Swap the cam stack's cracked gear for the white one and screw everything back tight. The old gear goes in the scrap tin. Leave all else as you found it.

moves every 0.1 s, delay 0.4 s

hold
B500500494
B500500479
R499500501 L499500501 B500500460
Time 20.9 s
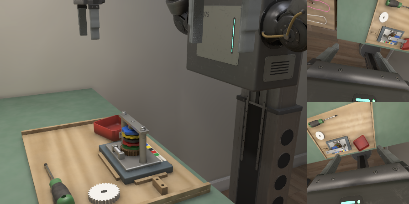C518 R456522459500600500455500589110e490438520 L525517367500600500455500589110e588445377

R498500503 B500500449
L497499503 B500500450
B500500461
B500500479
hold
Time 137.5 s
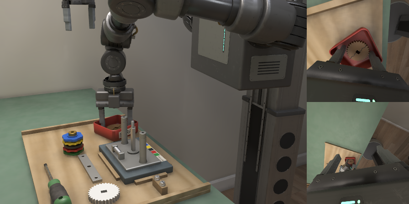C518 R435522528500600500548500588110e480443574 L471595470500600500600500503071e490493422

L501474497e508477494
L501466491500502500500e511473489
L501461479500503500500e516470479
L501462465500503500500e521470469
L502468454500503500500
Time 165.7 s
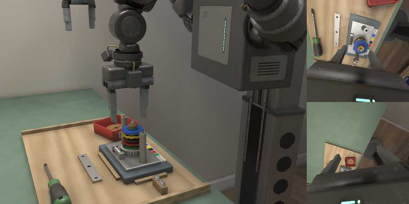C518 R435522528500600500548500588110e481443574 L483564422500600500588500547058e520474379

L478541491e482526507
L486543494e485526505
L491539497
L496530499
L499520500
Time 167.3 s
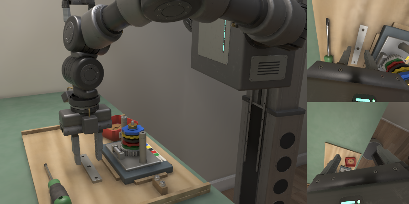C518 R435522528500600500548500588110e480443574 L461592414500600500588500547040e507494384

L500504500
hold
L500500500
L500500500500500500460
hold
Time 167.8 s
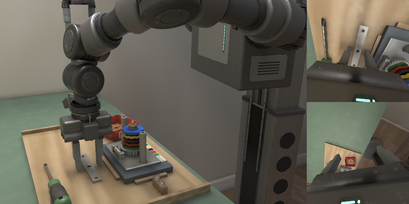C518 R435522528500600500548500588110e480443574 L462596415500600500589500546040e506497384

hold
hold
hold
hold
hold
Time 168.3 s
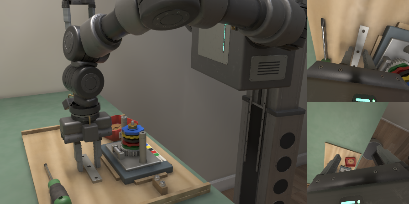C518 R435522528500600500548500588110e480443574 L461596414500600500589500546022e506497384

hold
L501494500
L501486500
L504475501
L509467504e509475498
L519459507
L529455511
L537456514
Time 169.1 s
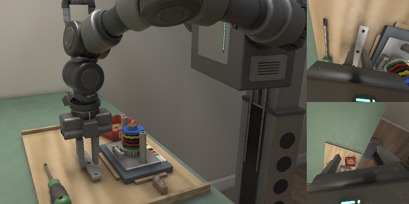C518 R435522528500600500548500588110e480443574 L462591415500600500589500546022e507493384

L542462516
L540472515e519478493
L535483513e514484496
L524496509
L513505506
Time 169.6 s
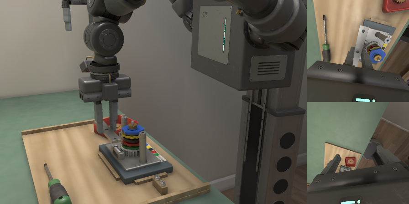C518 R435522528500600500548500588110e480443574 L477570420499600500589501546022e517478379

L505506502
L501503501
hold
hold
hold
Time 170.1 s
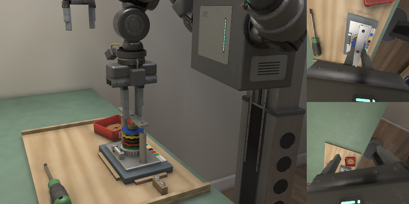C518 R435522528500600500548500588110e481443574 L488567425500600500589500546022e521475378

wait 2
L500501500
L501502500
L501504500
L500506500
L500508500
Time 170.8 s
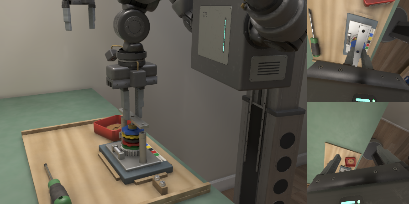C518 R435522528500600500548500588110e481443574 L488567425500600500589500546022e520475378

L500507500
L500504500
hold
hold
L500501500500500500514
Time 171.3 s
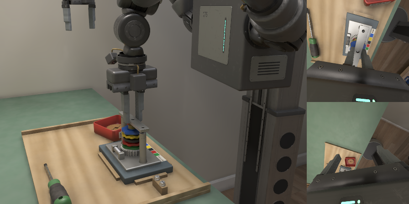C518 R435522528500600500548500588110e481443574 L488570425500600500589500546022e519478378

hold
hold
hold
L500496500
L501489500
L503481495
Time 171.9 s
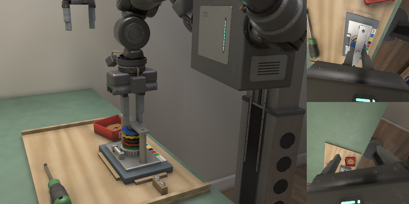C518 R435522528500600500548500588110e481443574 L488571425500600500589500546036e519478378

L508477485
L515481472500500500487
L521492462e536498474
L522506457e536507471
L522518458e532516472
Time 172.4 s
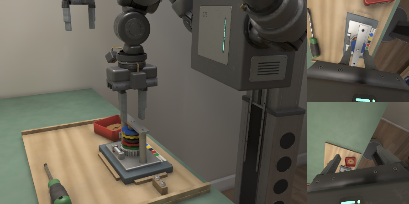C518 R435522528500600500548500588110e481443574 L488566423500600500589500546036e524474376

L519529464
L515537471
L511541479
L507540487
L504534493
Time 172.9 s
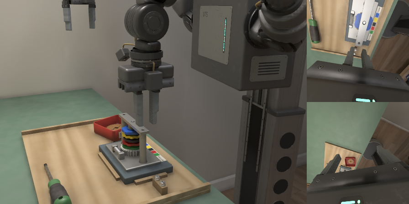C518 R435522528500600500548500588110e480443574 L499567404500600501589500546023e541479362

L501524497
L500513500
L500505500
hold
hold
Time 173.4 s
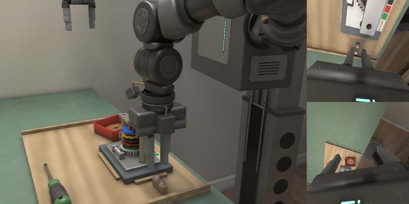C518 R435522528500600500548500588110e481443574 L503586396500600500589500546023e542492357

hold
hold
L500503501
L500506501e497501501
L500506500e497500502
L499504500
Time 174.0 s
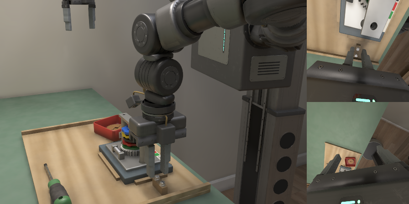C518 R435522528500600500548500588110e481443574 L503589396500600500589500546023e542493357

hold
L500501500
hold
L500500500500500500478
hold
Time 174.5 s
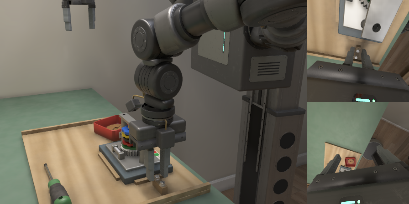C518 R435522528500600500548500588110e481443574 L503591396500600500589500546023e541494357

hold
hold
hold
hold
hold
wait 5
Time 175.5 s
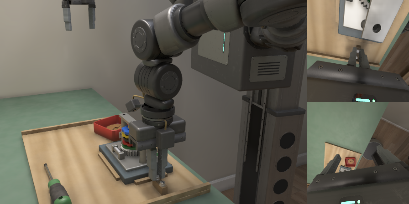C518 R435522528500600500548500588110e481443574 L503591396500600500589500546010e540494357

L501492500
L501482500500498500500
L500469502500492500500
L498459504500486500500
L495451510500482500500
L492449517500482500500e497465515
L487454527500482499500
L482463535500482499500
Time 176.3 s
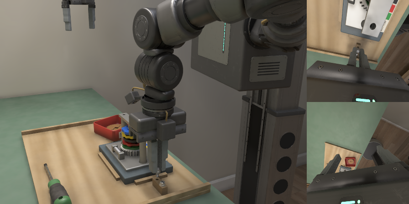C518 R435522528500600500548500588110e481443574 L503582396499600500585500553010e544488357

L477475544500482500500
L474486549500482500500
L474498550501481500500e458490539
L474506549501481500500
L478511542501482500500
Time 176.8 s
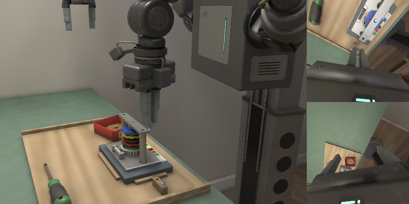C518 R435522528500600500548500588110e481443574 L496560409500600500564500577010e535472368

L482514535500482501500
L488513523500481501500
L493511513501482501500
L497506505501489500500
hold
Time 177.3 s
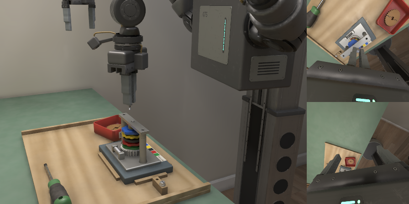C518 R435522528500600500548500588110e481443574 L484560433500600500535500594010e515471386

hold
hold
hold
hold
hold
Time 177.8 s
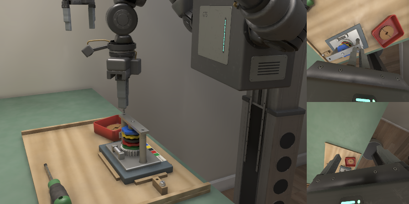C518 R435522528500600500548500588110e481443574 L481564437500600500516500599010e512474389

L500501500
L500502500
L501505500
L501506500
L500507500
L500506500
L500504500
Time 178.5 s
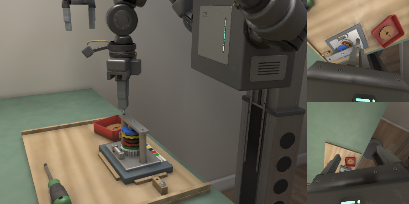C518 R435522528500600500548500588110e481443574 L481565438500600500516500599010e512474389

hold
hold
L500500500500524500500e501496502
L500500500500548500500
L500500500500560500500
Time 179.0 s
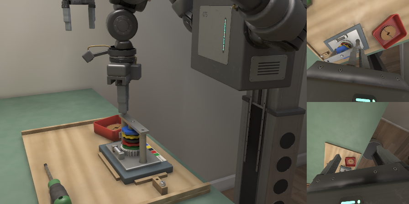C518 R435522528500600500548500588110e481443574 L481568438500600500516500599010e511476388

L500500500500561500500e501494503
L500500500500562500500
L500500500499562501500
L500500500499562501500e501494503
L500500500500561500500
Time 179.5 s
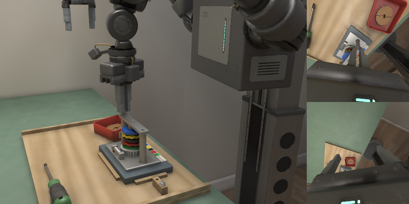C518 R435522528500600500548500588110e481443574 L481568438500600500580500561010e511474389

L500500500500561500500e501495503
L500500500500562500500
L500500500499562500500e501493504
L500500500500562500500
L500500500500561500500e502493504
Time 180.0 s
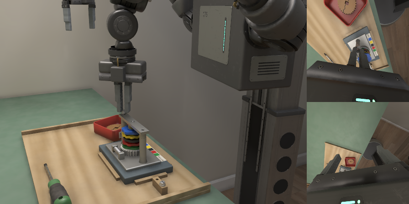C518 R435522528500600500548500588110e481443574 L481568438500600500591500458010e512472391

L500500500500562500500
L500500500500562500500
L500500500500562500500
L500500500500561500500e501493505
L500500500500561501500
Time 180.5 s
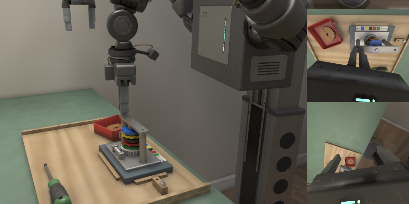C518 R435522528500600500548500588110e481443574 L481568437500600500504500400010e512469393

L500500500500561501500
L500500500500562500500
L500500500499562500500e501493506
L500500500499561500500
L500500500499561500500
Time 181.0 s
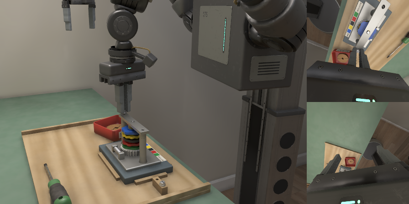C518 R435522528500600500548500588110e481443574 L481568437499600500413499450010e513466394

L500500500500561500500e501494505
L500500500500562500500
L500500500500559500511
L500500500500538500500
L500500500500515500500
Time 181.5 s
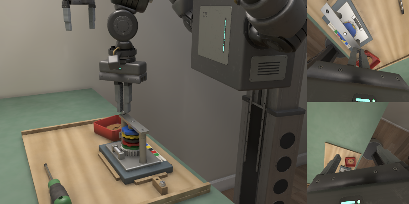C518 R435522528500600500548500588110e481443574 L481568437499600500416499554010e513463396

hold
L501499500500496500500
L501499500500475500500
L500500500500452500500e499502499
L500501500500439500500
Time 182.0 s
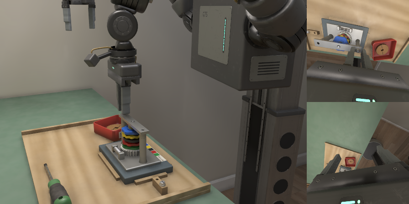C518 R435522528500600500548500588110e480443574 L481568437499600500457499590021e514462397

L500500501500437500500
L500500500500437500500
L500500500501437500500e500504496
L500500500501437500500
L500499500500437500500
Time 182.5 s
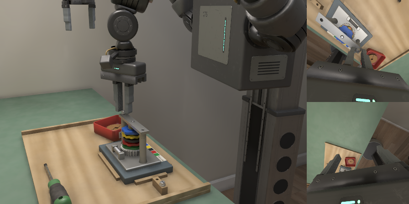C518 R435522528500600500548500588110e480443574 L481568438499600500406500534021e513464396

L500500500500438500500
L500500500500437500500e499504497
L501500500500437500500
L501500500500436500500
L500500500500436500500e499505497
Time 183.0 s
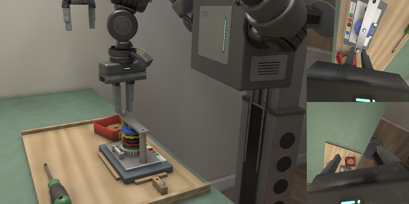C518 R435522528500600500548500588110e480443574 L481568438500600500428500431021e512467394

L500500500500437500500
L500500500500437500500
L500500500500437500500e499505497
L500500500500437500500
L500499500500437500500
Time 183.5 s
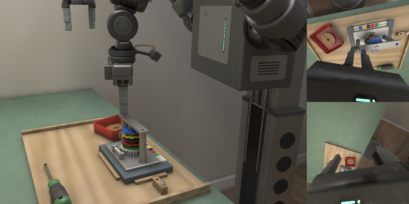C518 R435522528500600500548500588110e481443574 L481568437500600500532500405021e512469392

L500500500500437500500e499504497
L500500500500437500500
L501500501500437500500
L501500500500437500500e500503498
L500500500500437500500
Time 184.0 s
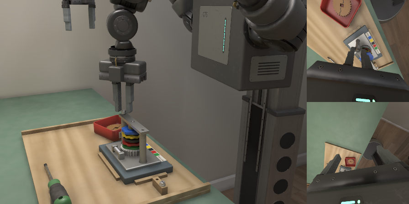C518 R435522528500600500548500588110e481443574 L481568437500600500599500487021e511472390

L500500500500437500500
L500500500501437500500e500505496
L500500500500441500500
L500500500500462500500
L500500500500484500500
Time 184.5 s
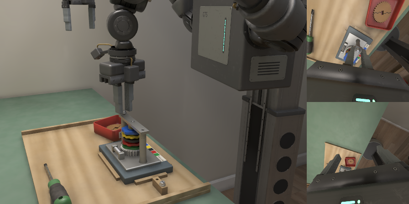C518 R435522528500600500548500588110e481443574 L481568438500600500555500584021e511475389

hold
hold
L501500500500501500479
hold
hold
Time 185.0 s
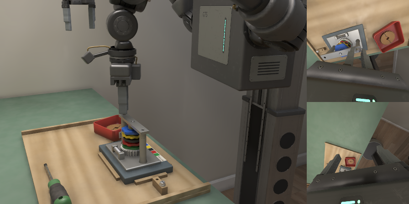C518 R435522528500600500548500588110e481443574 L481568438500600500501500600021e511476389

hold
L500500500500504500500
L500500500500523500500
L500500500500544500500e501495502
L500500500500556500500
L500500500500558500500
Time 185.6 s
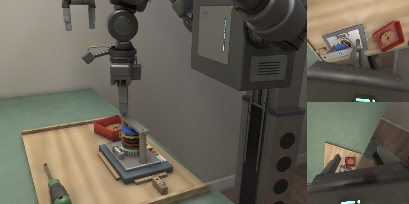C518 R435522528500600500548500588110e481443574 L481568437500600500502500600010e511476389

L500500501500558500500e501495503
L500500501500559500500
L500500501500560500500
L500500501500559500500e501495503
L500500501500559500500
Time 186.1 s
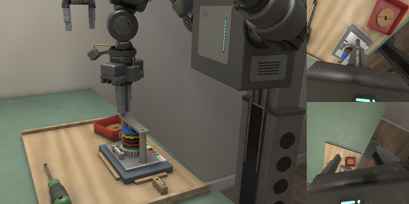C518 R435522528500600500548500588110e481443574 L481568437500600500574500567010e511474389

L500500501500558500500
L500500501500559500500e501494503
L501500501500559500500
L501500501500558500500
L501500501500559500500e501495502
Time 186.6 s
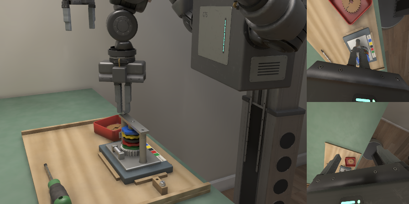C518 R435522528500600500548500588110e481443574 L481568437500600500595500469010e512472391

L501500501500559500500
L501500500500559500500
L501500500500558500500e502495503
L501500500500558500500
L501500500500558500500
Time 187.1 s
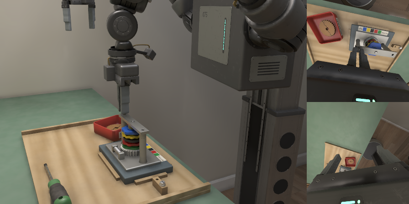C518 R435522528500600500548500588110e480443574 L481568437499600500521500402010e512469392

L501500500500559500500e501494504
L501500500499559500500
L501500500499559500500
L500500500499559500500
L500500500500559499500e501495504
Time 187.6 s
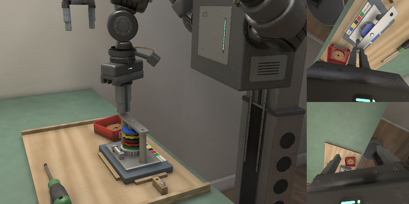C518 R435522528500600500548500588110e481443574 L481568438499600500427500432010e513467394

L500500500500558499500
L500500500500558500500
L500500500500558500500e501494505
L500500500500555500510
L500500500500536500500
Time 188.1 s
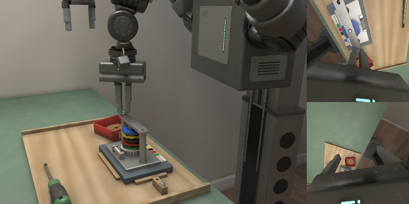C518 R435522528500600500548500588110e481443574 L481568438500600500404500529010e513464396

hold
hold
L500499500500496500500
L500499500500475500500
L500500500500452500500
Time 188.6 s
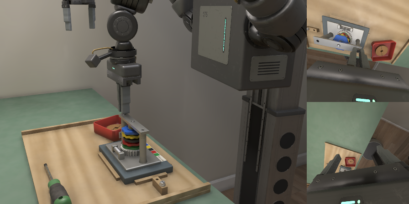C518 R435522528500600500548500588110e481443574 L481568438500600500457500590020e513462397

L500501500500439500500e499504497
L500500500500438500500
L500499500500437500500
L501500500500437500500
L501500500500437500500e499504497
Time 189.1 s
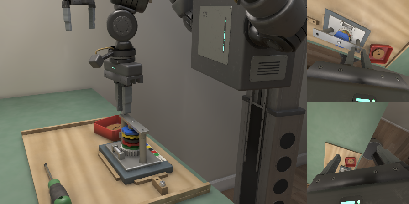C518 R435522528500600500548500588110e480443574 L481568438500600500423500563020e513464396

L500500500500437500500
L500500500500437500500
L500500500500437500500e499505497
L500500500500437500500
L500500500500437500500
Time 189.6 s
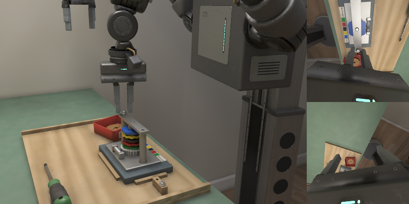C518 R435522528500600500548500588110e481443574 L481568438500600500409500458020e513466394

L500500500500437500500e499504497
L500500500500437500500
L500500500500437500500
L501500500500437500500e499505497
L500500499500437500500
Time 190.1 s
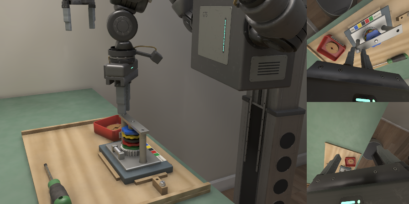C518 R435522528500600500548500588110e481443574 L481568438500600500498500400020e512469392

L500499500500437500500
L500500501500437500500e499504498
L501500500500437500500
L501500500500437500500
L500500500500437500500e499504498
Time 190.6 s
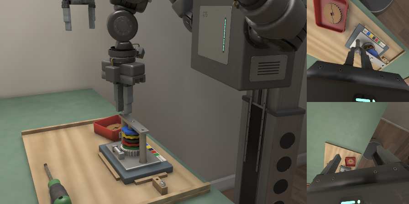C518 R435522528500600500548500588110e480443574 L481568437500600500589500455020e511472390

L500500500500437500500
L500500500500436500500
L500500500501437500500e500504497
L500500500501441500500
L500500500500462500500
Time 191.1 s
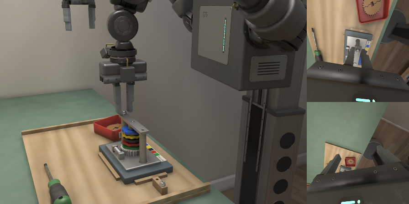C518 R435522528500600500548500588110e481443574 L481568437500600500580501561020e511474390

L500500500500485500500
hold
hold
L501500500500500500500
hold
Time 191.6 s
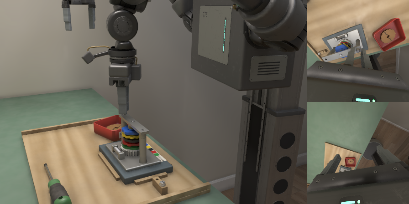C518 R435522528500600500548500588110e481443574 L481568437500600500502500600020e511476389

hold
L500500500500500500480
hold
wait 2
L500500500500513500500
L500500500500537500500
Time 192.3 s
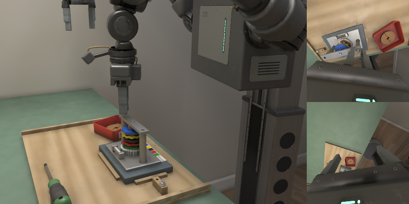C518 R435522528500600500548500588110e481443574 L481568438500600500502500600010e511476388

L500500500500556500500e501494503
L500500500500563500500
L500500500499563500500
L500500500500563500500e501494503
L500500500500563500500
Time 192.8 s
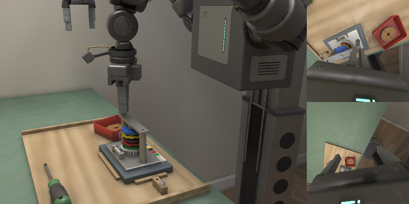C518 R435522528500600500548500588110e481443574 L481568437500600500534500594010e511475389

L500500500500564501500
L500500500500563501500e502495502
L500500500500563500500
L500500500499563500500
L500500500499563500500e501494504
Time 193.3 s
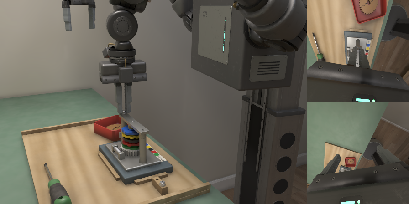C518 R435522528500600500548500588110e480443574 L481568437500600500599500511010e511473390

L500500500500564500500
L500500500500563500500e501493504
L501500500500563500500
L501500500500563500500
L501500500500563500500e502494504
